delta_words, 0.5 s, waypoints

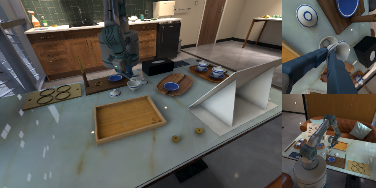R -72 330 679, 20 92 34, 46 -39 80, 5. Base. Camera 1187, -2 56 83, 100 3 0

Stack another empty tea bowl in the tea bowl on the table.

R left 1 down 40 near 1 tipnear 1 ccw 1 tipleft 1 close 5 B500500500
